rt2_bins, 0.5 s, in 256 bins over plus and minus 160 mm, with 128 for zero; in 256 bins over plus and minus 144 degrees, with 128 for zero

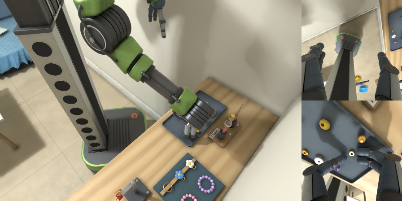R 387 -346 6, 1 7 -100, -19 -98 -7, 20, tips 0 -19 129, 12 19 130, -12 18 131. L 319 23 255, 2 -2 -100, 18 -98 2, 126, tips 0 75 145, 12 -74 147, -12 -74 147. Base. Camera 202 -733 669, 6 64 -77, 99 -13 -3

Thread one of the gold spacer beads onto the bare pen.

0 128 128 128 128 128 128 252 128 135 128 128 122 128 128 122 128 128 128 128 128 128 128 0 128 128 128 128 128 128 128 128 128 128 128 128
